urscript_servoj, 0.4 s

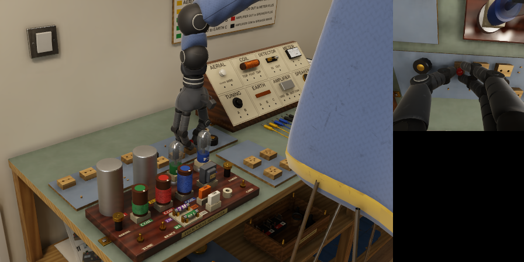R joints 88 31 -118 102 -62 -7 70, 700 -145 51, 0 0 -100, 0 100 0, 5, tips 0 -16 176, 15 13 178, -15 9 177. Torso joints 862. Base. Camera -166 665 670, 65 -62 -44, -68 -73 4
servoj([1.5422, 0.5396, -2.0629, 1.7882, -1.0788, -0.1296, 1.2181])
rq_move(247)
set_thumb([0.000, -0.016, 0.176])
set_index([0.015, 0.013, 0.178])
set_middle([-0.015, 0.009, 0.177])
set_torso([0.862])
set_base([0.000, 0.000, 0.0000])

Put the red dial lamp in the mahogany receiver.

servoj([1.5476, 0.5413, -2.0595, 1.7914, -1.0842, -0.1254, 1.2198])
rq_move(255)
set_thumb([0.000, -0.009, 0.174])
set_index([0.015, 0.006, 0.175])
set_middle([-0.015, 0.005, 0.176])
set_base([0.000, 0.000, 0.0004])
